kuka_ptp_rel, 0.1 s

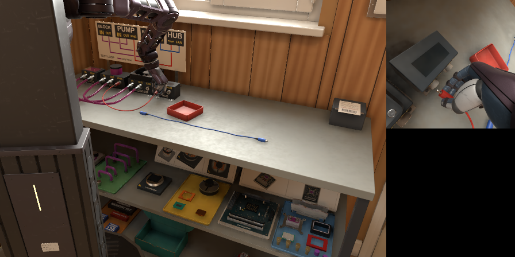R joints 78 40 -123 68 -96 62 -28, 502 -307 42, 17 30 -94, -40 -85 -34, 8, tips 11 28 104, 20 48 104, 5 49 105, -8 36 47, -18 35 43. Torso joints 733. Base. Camera -860 -329 592, 87 -9 -48, -10 -100 2

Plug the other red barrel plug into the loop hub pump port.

PTP_REL {A1 -0.40, A2 -0.42, A3 0.48, A4 -1.46, A5 1.39, A6 0.83, A7 -0.62}
GRIP(0.0)
SET_thumb({thumb_x 1.6, thumb_y -0.2, thumb_z 0.1})
